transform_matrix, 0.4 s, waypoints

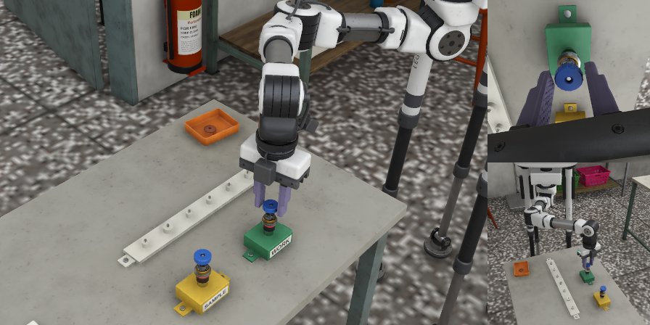R 799 242 98, 1 1 -100, -53 85 0, 34. Base. Camera 1287 1010 909, -38 -68 -62, -89 46 4
matrix: -0.850 -0.527 0.010 0.799 -0.527 0.850 0.007 0.242 -0.012 0.000 -1.000 0.098; gripper: 0.034
base: 0.000 0.000 0.000

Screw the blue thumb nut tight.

matrix: -0.690 -0.724 0.008 0.799 -0.723 0.690 0.010 0.242 -0.013 0.001 -1.000 0.098; gripper: 0.000
